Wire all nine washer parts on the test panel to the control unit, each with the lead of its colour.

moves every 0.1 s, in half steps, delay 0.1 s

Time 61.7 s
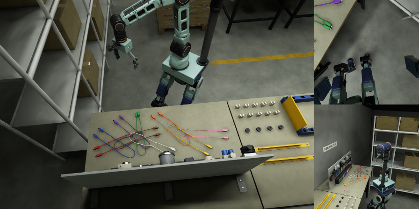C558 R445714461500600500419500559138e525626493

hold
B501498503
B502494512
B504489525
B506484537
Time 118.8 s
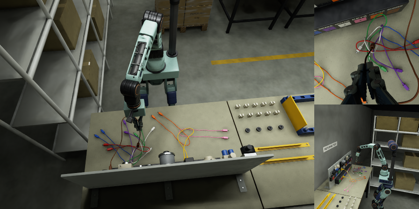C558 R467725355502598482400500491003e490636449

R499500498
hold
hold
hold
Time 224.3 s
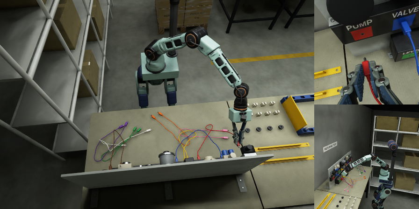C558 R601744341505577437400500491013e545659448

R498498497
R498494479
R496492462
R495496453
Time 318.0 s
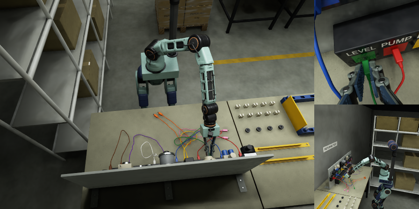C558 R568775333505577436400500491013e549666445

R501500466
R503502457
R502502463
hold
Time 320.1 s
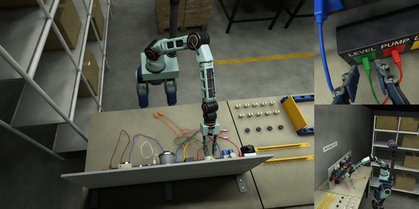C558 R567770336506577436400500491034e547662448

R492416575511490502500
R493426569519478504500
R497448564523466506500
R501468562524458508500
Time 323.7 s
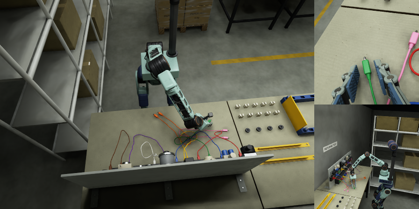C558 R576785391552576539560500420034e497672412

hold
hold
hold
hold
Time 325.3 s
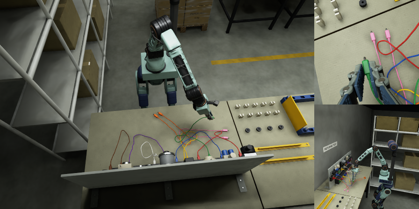C558 R572754384546589496491500400013e500640444

R473468453502564506500
R468474449500564500500
R467482447498564497500
R468488445495564496500
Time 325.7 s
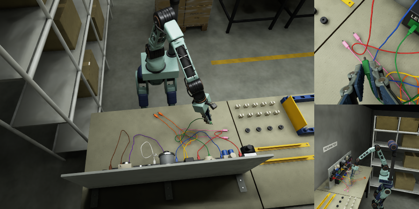C558 R566747373537590477446500416013e505636453

R468492442491564494500
R466492441487564492500
R465492437484564491500
R466494431483560492500
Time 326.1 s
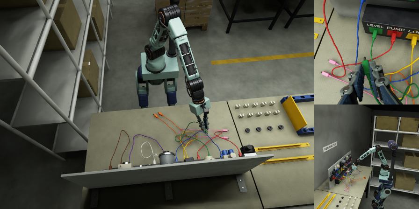C558 R558745361525586455413500451013e510635458

R470494422479558494500
R475492416481552496500e608544510
R488494421486532497500
R499498438
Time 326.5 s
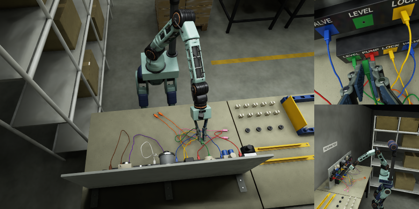C558 R552743344507578438401500489013e528641460

R496500464
hold
R500500500
hold
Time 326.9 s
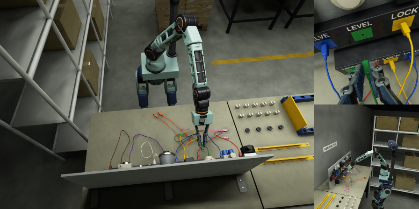C558 R552743337506577436400500491013e531645456

R502502496
R499496481
R497494463
R496496455
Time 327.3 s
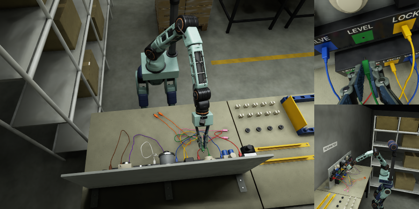C558 R552743334506577436400500491013e531645454

R498496453
R501500461
R501504468
R501506476
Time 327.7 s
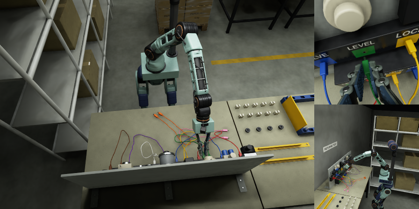C558 R552742325506577437400500491013e531649447

R502504477
R502504477
R504502473
R506502465
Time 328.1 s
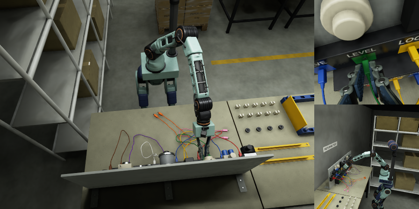C558 R552743321506578437400500491013e531652443

R506502458
hold
R506502465
hold
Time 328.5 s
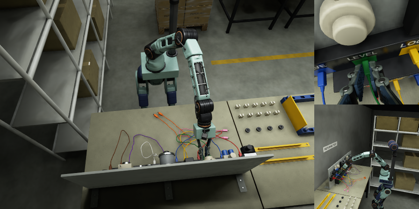C558 R552743319505579440400500491013e531654440

hold
R503500486
R501502502
R501500504
R501500504
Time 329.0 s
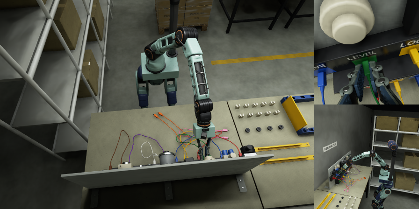C558 R552743320506577437400500491013e531653442

hold
hold
R501500502500500500521
hold
hold
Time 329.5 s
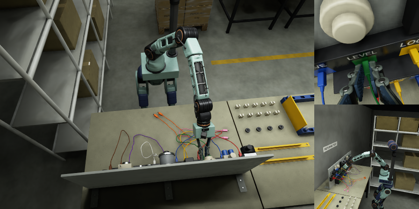C558 R552743320506577437400500491015e531652442

R498500501
hold
hold
R499492513
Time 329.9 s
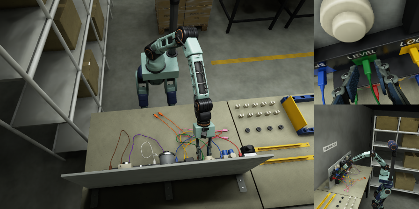C558 R552743320506577437400500491034e531652443

R498480537
R492470560503500501500
R484468578511502502500
R473476583521504503500
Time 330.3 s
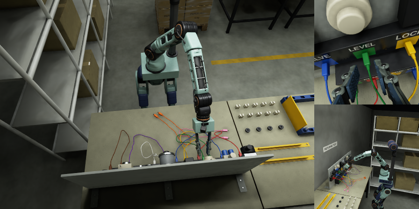C558 R551740328506577437400500491034e530647449

R464488584531504503500
R452500587538508503500
R437510593544514502500
R428520594543524500500
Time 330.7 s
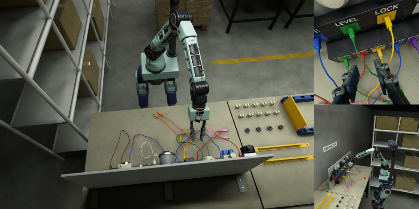C558 R543736346503589454400500495034e523640457

R421530591539538498500
R424532584531552496500
R431530573518562498500e502494518
R438526563507566500500e509494528
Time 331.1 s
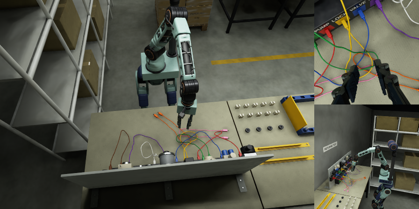C558 R527742366496598479402501522034e518637459

R449522553499566503500
R452520547494568506500
R457520543492566510500
R462520540492564513500
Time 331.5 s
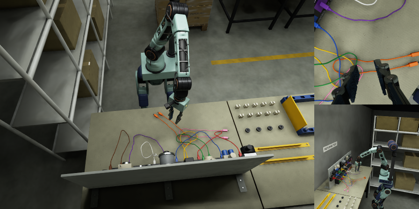C558 R515747378487598484425501567034e520635466

R462518537492564517500
R463520534493566519500
R464522536494566521500e579544500
R466524535497564521500e583554491
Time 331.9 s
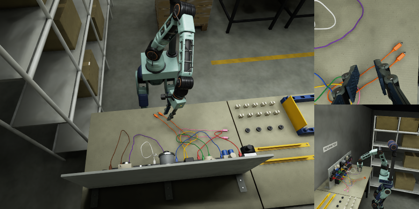C558 R507751387469594489466500594034e530639469

R468524535498564523500
R467528534500562522500
R469534533504562521500
R471542529507562522500
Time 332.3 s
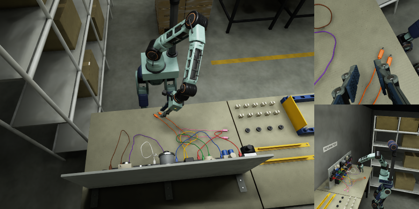C558 R499756395452588507514500599034e547652465

R476552525509560521500
R484558520508552516500
R492558510507536510500
R499544503505518504500
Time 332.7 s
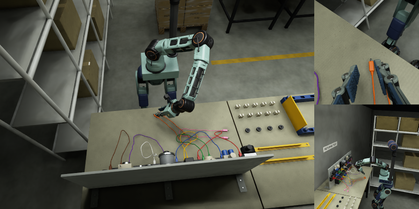C558 R494767400448578534556500583034e555671450

R500520500501506502500
hold
hold
hold
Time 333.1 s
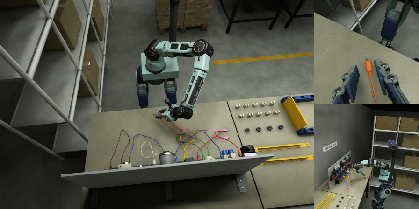C558 R494773401450576540563500578034e556677444

hold
R489516505500502500494
R478532510
R478536510
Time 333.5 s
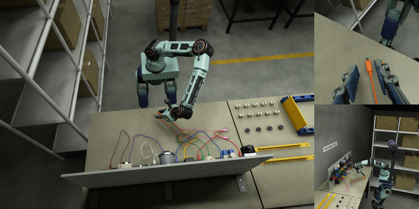C558 R493774401450577540563500578032e556677444

R484536508500502500500
R493534504
R498530501500500500472
R502518503
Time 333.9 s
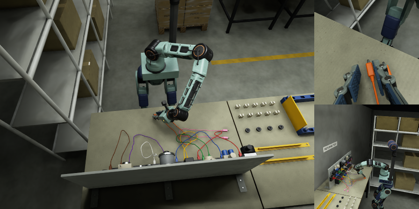C558 R489782403450576541564500577028e556681441

R504506507
R506502506
hold
hold
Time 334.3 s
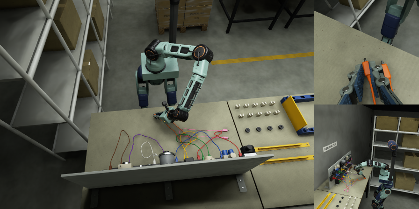C558 R490784404450576541564500577013e556682441

R487478502
R471452503499498498500
R447434499497486495500
R425428495494470492500
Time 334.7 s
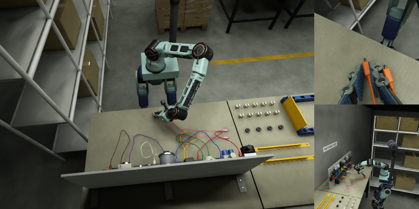C558 R487779404450577540563500577013e555678442

R406440488494456487500
R394452484493446486500
R392462483493440486500
R398466484494436484500
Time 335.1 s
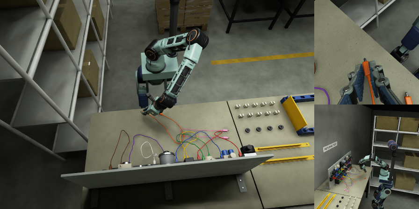C558 R467766402449584521537499593013e544659448

R402468483497436485500
R406468481499436488500
R409468479500436493500
R416470474501436494500
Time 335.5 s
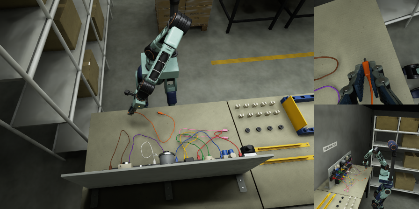C558 R446759398456590496489500599013e519640454

R431472462501440497500
R447474449500446500500
R470478436499448503500
R488482424496446505500
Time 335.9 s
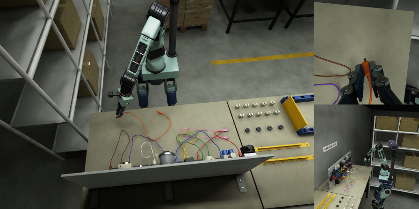C558 R431753390465591478447500585013e496632458

R509488417492442506500
R525492411490438507500
R532494411487440506500
R537498411486442504500
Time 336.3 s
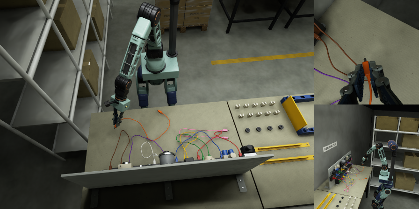C558 R431750372474588461416499554013e485633457

R538500410485444503500
R537504404482446502500
R533510399481450501500
R529516392481452501500
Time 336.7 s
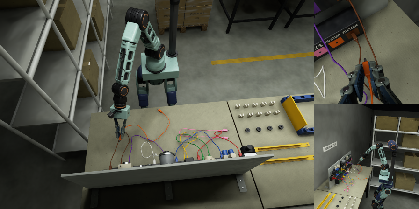C558 R439751352491583445401500515013e469636454

R521520402487466499500
R513522426
R510518457
R506510484
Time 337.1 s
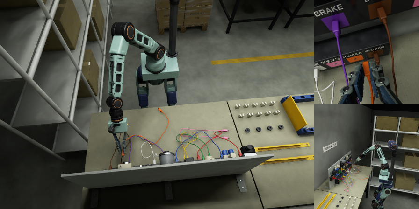C558 R443754331506578437400500491013e454647445

hold
hold
hold
R501502502
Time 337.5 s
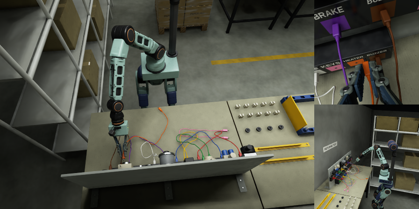C558 R443755329505577437400500491013e454649443

hold
hold
hold
hold
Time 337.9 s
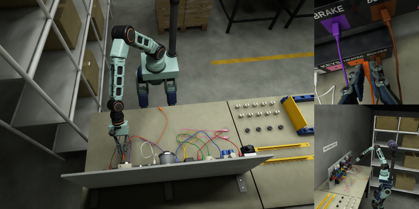C558 R444755330505577437400500491013e454649443

hold
hold
hold
hold
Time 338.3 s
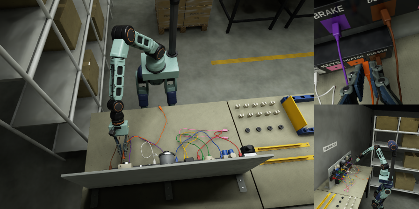C558 R444755330505577437400500491013e454649443

hold
hold
hold
hold
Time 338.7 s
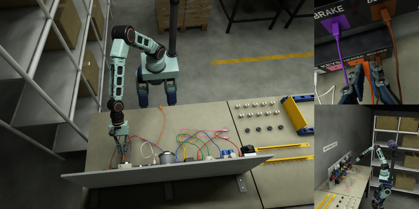C558 R444755330505577437400500491013e454649443

hold
hold
hold
hold
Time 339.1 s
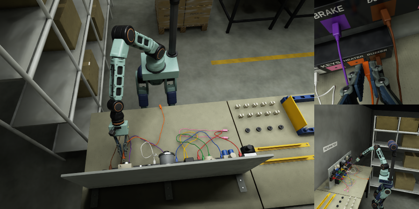C558 R444755330505577437400500491013e454649443

hold
hold
hold
hold
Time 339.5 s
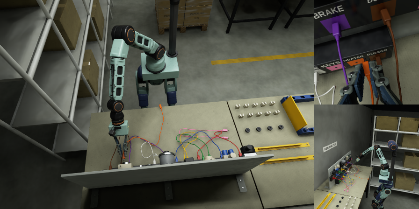C558 R444755330505577437400500491013e454649443

hold
hold
hold
hold
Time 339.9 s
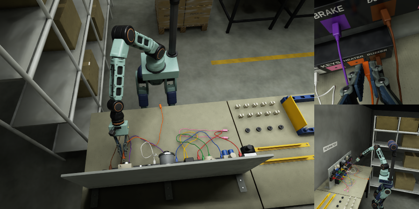C558 R444755330505577437400500491013e454649443

hold
hold
hold
R518514495
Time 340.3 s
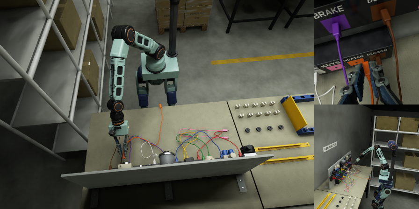C558 R444755330505577437400500491013e454649443

R536528488
R542536487
R534536489
R522536493
